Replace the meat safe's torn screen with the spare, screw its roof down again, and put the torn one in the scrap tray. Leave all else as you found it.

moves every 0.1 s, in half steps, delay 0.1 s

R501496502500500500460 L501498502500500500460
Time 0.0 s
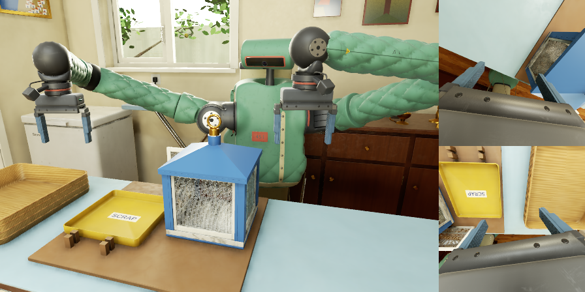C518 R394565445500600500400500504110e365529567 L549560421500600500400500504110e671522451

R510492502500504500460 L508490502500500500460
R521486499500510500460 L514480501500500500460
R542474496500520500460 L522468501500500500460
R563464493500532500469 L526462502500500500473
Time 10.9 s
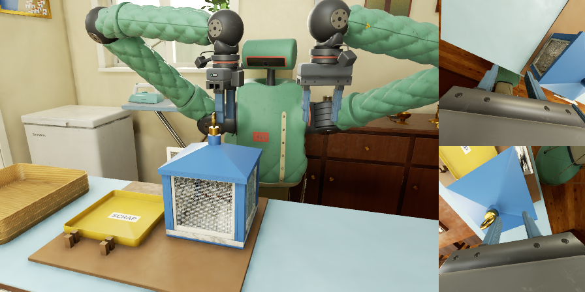C518 R501549438500600499550501586044e403485519 L558546421500600500400500504056e676517456

R465498483500518500500
R477496468500518500500e505506479
R500496459502518500500e521496464
R521498456500518502500e537488456
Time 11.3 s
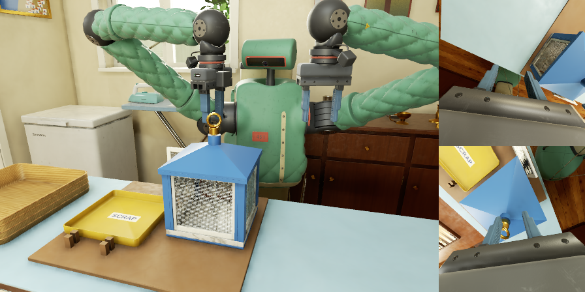C518 R494549433501600500562500579043e402485518 L558546421500600500400500504056e676517456

R540498462500518502500e538494445
R549496475500516500500e529508439
R547496495498516500500e516516448
R542496514498518500500e510518459
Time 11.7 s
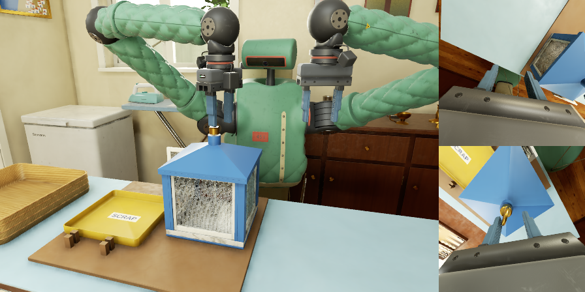C518 R502549426500600500572500570044e408485509 L558546421500600500400500504056e676517456

R527496533500518500500e504508482
R512496544500518500500e497500503
R491496545500518500500
R474496539500518500500
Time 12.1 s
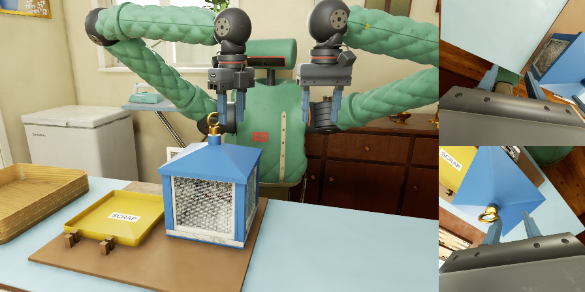C518 R507548432500600500580500559044e406485511 L558546421500600500400500504056e676517456

R463496524500518500500
R462498503500518500500
R467498482500518500500
R478498464502518500500
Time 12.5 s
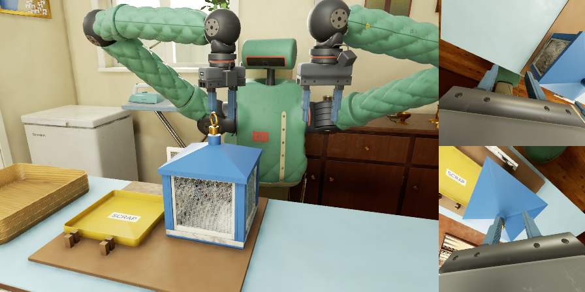C518 R499548435500600500588500548043e402487517 L558546421500600500400500504056e676517456

R497498452502518500500e523498462
R516498450500518500500e534496453
R533496458498516501500e533502446
R535496475498516501500e523512448
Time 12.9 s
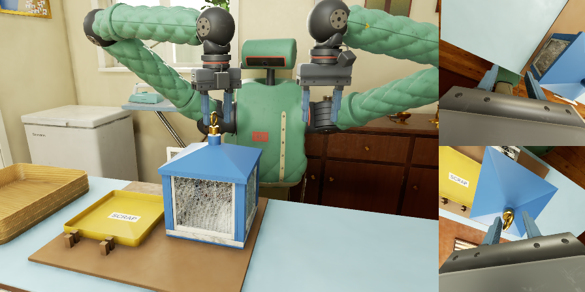C518 R499548425500600500594500535044e407486510 L558546421500600500400500504056e676518456

R499500506e491522479
R462502530e464526514
R462498528
hold
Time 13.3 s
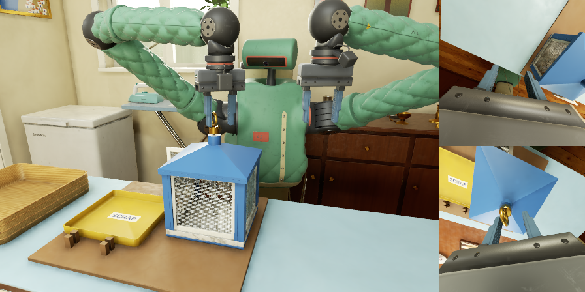C518 R496549427500600499595500530044e402490512 L558546422500600500400500504056e676517456

hold
hold
hold
hold
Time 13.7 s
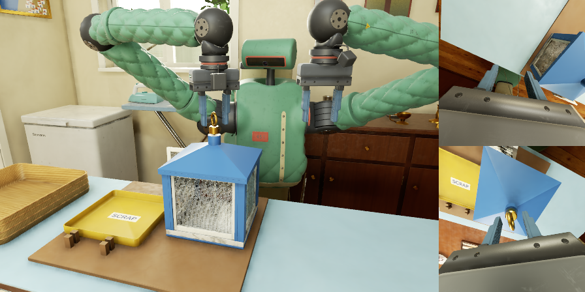C518 R496549427500600500595500530044e402490512 L559546421500600500400500504056e676517456

R499496506
R499496504
hold
hold
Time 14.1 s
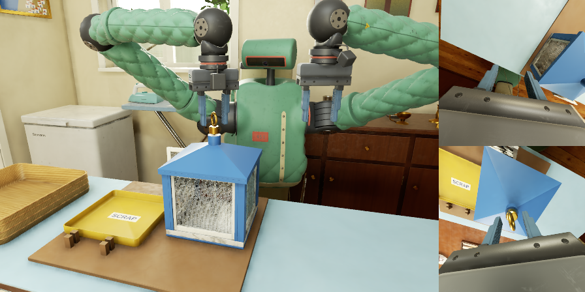C518 R496549427500600500595500530044e402490512 L558546421500600500400500504056e676517456

hold
R501496502500500500460
R501496504500500500460
R501498502500500500460
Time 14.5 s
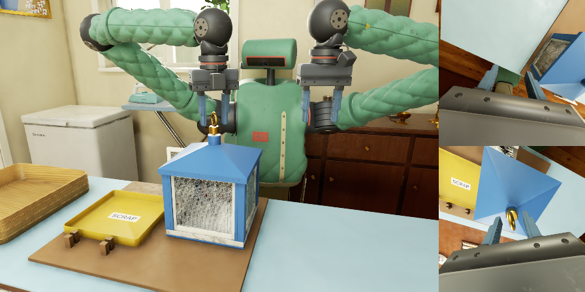C518 R496549427500600500595500530043e402490512 L558546421500600500400500504056e676517456

R501498502
R503496503500500500479
R501496502
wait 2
R501496502500490500500
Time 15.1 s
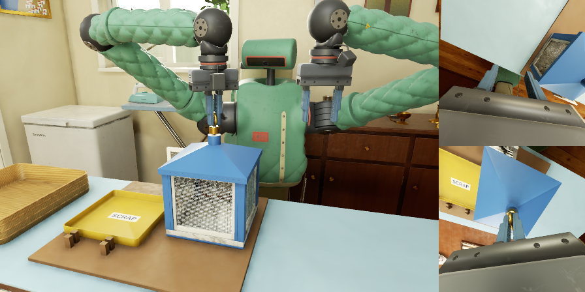C518 R496549427500600500595500530007e402490512 L558546421500600500400500504056e676517456

R501496502500468500500
R501496502500442500500e492528471
R501494502500422500500
R501494502500408500500e488540466
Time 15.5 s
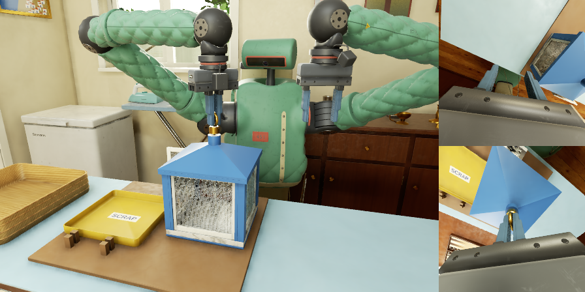C518 R496549427500600500581500559007e399494509 L558546421500600500400500504056e676517456

R501492502500406500500
R501492502500406500500e491536467
R501490502500404500500e491538467
R501490502500416500500e497532470
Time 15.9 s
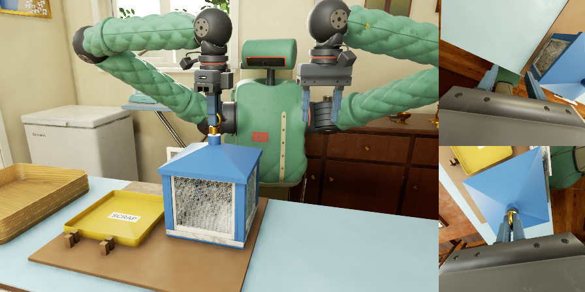C518 R496549427500600500523500597007e396502505 L558546421500600500400500504056e676517456

R501494502500432500500e500526475
R503496503500456500500
R503496503500480502500
hold
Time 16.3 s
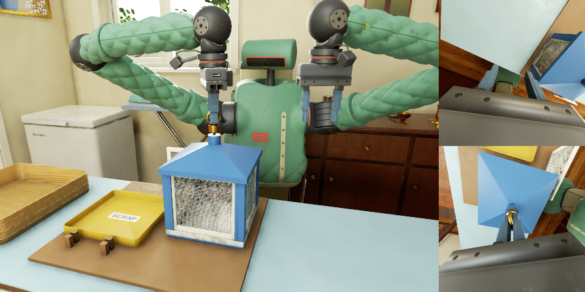C518 R496548427500600500479500598007e395505503 L558546421500600500400500504056e676517456

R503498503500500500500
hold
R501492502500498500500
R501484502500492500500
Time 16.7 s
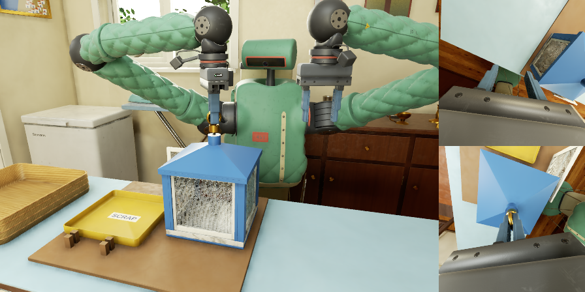C518 R496548427500600500478500597007e395505503 L558546421500600500400500504056e676517456

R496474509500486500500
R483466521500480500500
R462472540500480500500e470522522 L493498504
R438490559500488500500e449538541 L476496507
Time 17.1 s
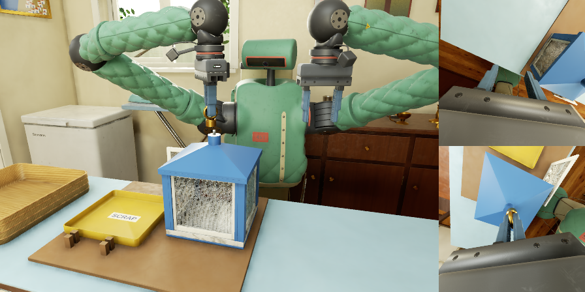C518 R491542431500600500465500594008e392507507 L558546421500600500400500504056e676517456

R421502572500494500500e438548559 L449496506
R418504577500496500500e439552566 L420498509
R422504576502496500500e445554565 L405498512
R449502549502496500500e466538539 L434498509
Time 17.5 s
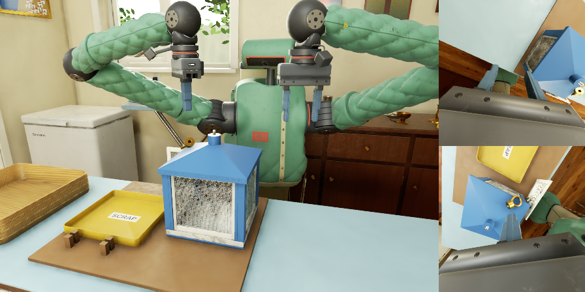C518 R474543447501600500461501592000e377518523 L542546423501600500400501504056e662514451

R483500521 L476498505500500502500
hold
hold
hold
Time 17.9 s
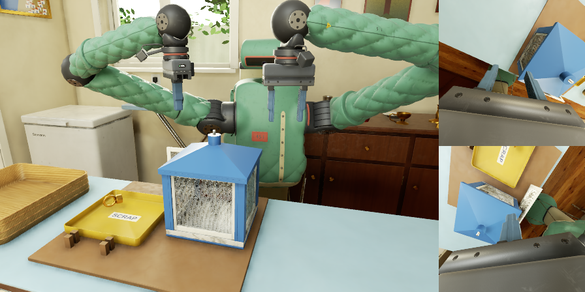C518 R472544449500600500460500592000e376519525 L539546423500600500400500504056e660514450

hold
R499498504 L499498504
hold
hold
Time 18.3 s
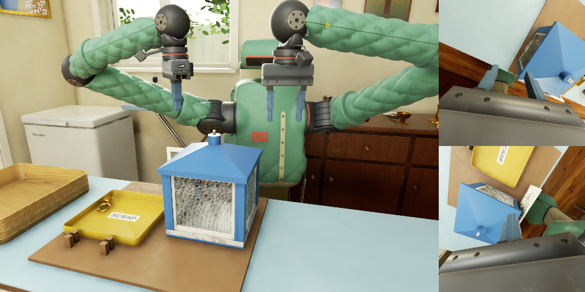C518 R471544450501600500460500592000e376520525 L538546423500600500400500504056e660513450

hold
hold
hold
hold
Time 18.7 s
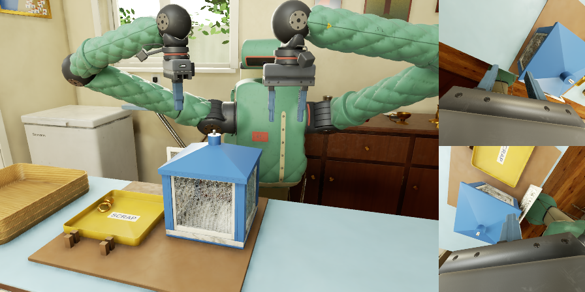C518 R471544449500600500460500592000e376520525 L539546423500600500400500504056e660513450

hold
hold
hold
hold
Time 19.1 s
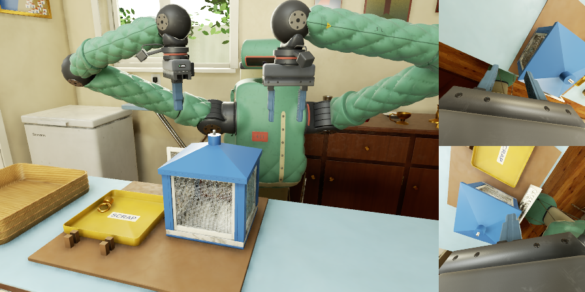C518 R471544449500600500460500592000e376520525 L539546423500600500400500504056e660513450

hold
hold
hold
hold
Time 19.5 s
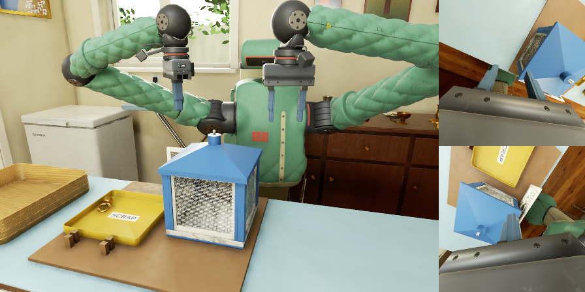C518 R471544449500600500460500592000e376520525 L538546423500600500400500504056e660513450

R491500502502496500538
R479504501506492499500 L500496502
R459508500511486498500 L489496503
R438514500515478497500 L472498506
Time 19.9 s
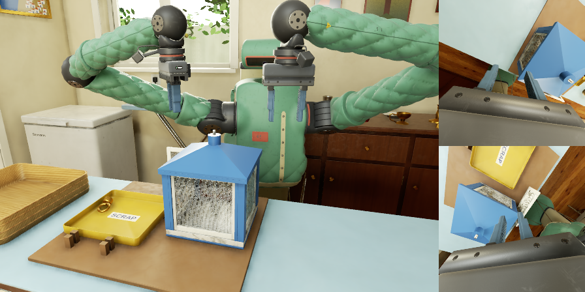C518 R466545449501600505455496589038e374522527 L537546423500600500400500504056e659513449

R426518501518474494500e483528519 L447498508
R420518499518472492500e488514524 L424498508
R420518499518472492500e492500527 L413496510
R424520500520472494500e498488524 L411496512
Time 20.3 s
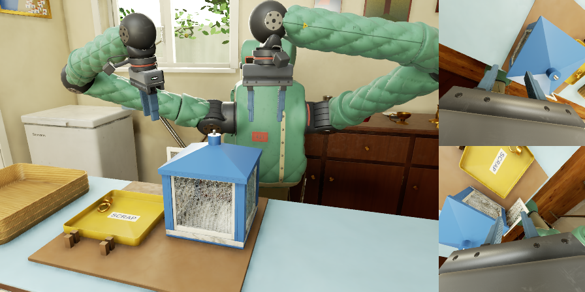C518 R448550448504598520437487576038e370527534 L521546425500600500400500504056e645511446

R430524502520472493500e499488520 L410498513
R434528503519474490500e501490513 L413498512
R438534502519474490500e502488507 L422498510
R442540502521474489500e506486501 L432498508
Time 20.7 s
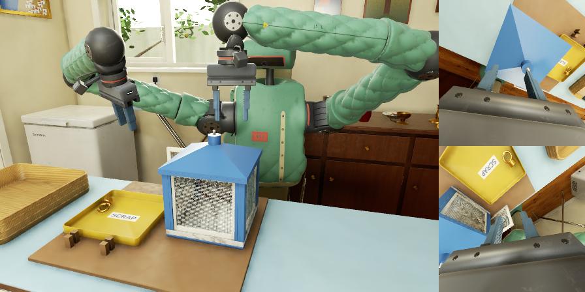C518 R433557448506593535421483559038e370524539 L502546427500600500400500504056e626509444

R450546502522476487500e510482494 L457498506
R456550504520476486500e511480488 L481496504
R464556506520476486500e515476481 L495496503
R468564505522478485500e519470472
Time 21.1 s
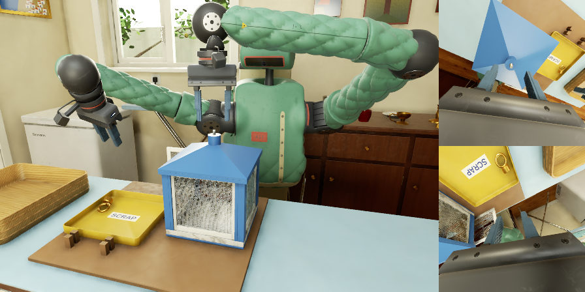C518 R421571449508584553409485538038e371520539 L495546427500600500400500504056e620508443

R474572506523480483500e528462461
R478576505521480482500e538450452
R482582506521480482500e535468440
R488580507521482482500e518506434
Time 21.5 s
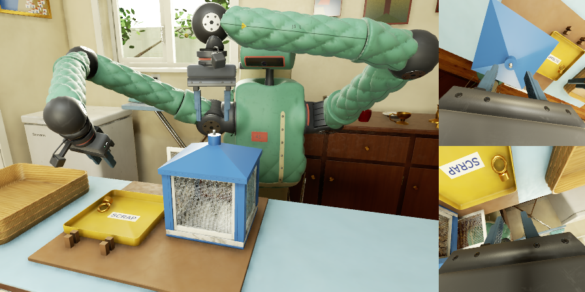C518 R416587450510574567403492524038e377512531 L495546427500600500400500504056e620508443

R492568506518486484500
R492556506515488487500
R497532505508494492500
R501514504503498495500
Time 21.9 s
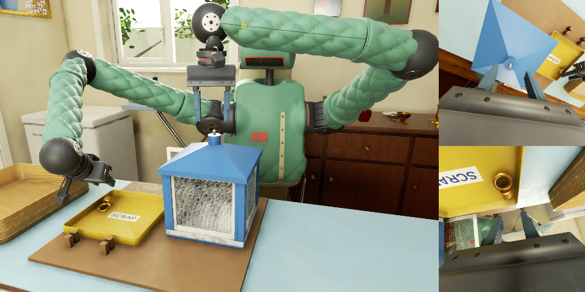C518 R414600450511564576401499515038e377517524 L495547427500600500400500504056e620508443

R503502503500498498500
hold
hold
hold
